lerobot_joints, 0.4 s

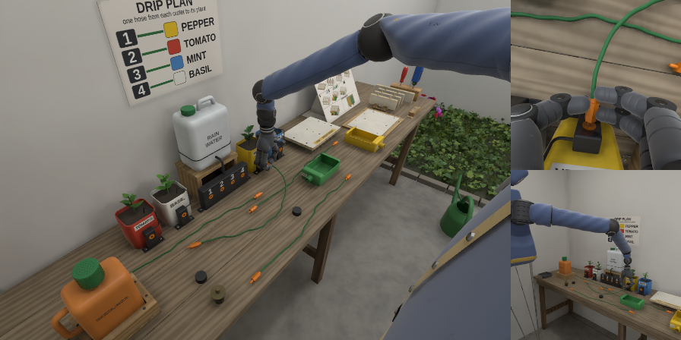R joints 82 31 -121 57 -59 13 18, 906 -401 800, -5 -1 -100, -24 97 1, 4, tips 0 -19 158, 15 6 161, -15 10 162. Torso joints 866. Base. Camera 165 292 1566, 61 -51 -61, -65 -76 -2
{"j1.pos": 82.0, "j2.pos": 30.8, "j3.pos": -120.6, "j4.pos": 57.4, "j5.pos": -59.1, "j6.pos": 12.6, "j7.pos": 17.8, "grip.pos": 3, "thumb_x.pos": 0.0, "thumb_y.pos": -18.8, "thumb_z.pos": 158.0, "index_x.pos": 15.2, "index_y.pos": 6.3, "index_z.pos": 160.7, "middle_x.pos": -15.2, "middle_y.pos": 9.7, "middle_z.pos": 161.6, "t1.pos": 866.5, "forward.pos": 0.0, "left.pos": 0.0, "turn_left.pos": 0.0}

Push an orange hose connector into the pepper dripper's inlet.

{"j1.pos": 81.7, "j2.pos": 28.8, "j3.pos": -120.7, "j4.pos": 53.4, "j5.pos": -59.4, "j6.pos": 14.4, "j7.pos": 16.3, "grip.pos": 0, "thumb_x.pos": 0.0, "thumb_y.pos": 2.9, "thumb_z.pos": 144.7, "index_x.pos": 15.2, "index_y.pos": -12.1, "index_z.pos": 148.2, "middle_x.pos": -15.2, "middle_y.pos": -11.5, "middle_z.pos": 148.4, "t1.pos": 866.5, "forward.pos": -0.1, "left.pos": 0.0, "turn_left.pos": 0.0}
